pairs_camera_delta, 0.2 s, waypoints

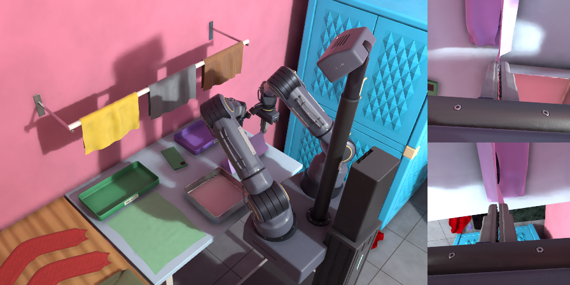R 228 -59 1961, -4 74 67, -67 -52 53, 2. L 78 31 1853, -5 74 67, 67 52 -53, 2. Base. Camera 1351, 2 -76 -65

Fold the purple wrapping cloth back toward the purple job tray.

R: position x=-17 y=-8 z=+17 rotation rx=-1.3 ry=+0.8 rz=-1.0 grip=+1 | L: position x=-17 y=-7 z=+17 rotation rx=+2.0 ry=-1.2 rz=+1.4 grip=+2 | base forward=+0 left=+0 turn_left=+0.0
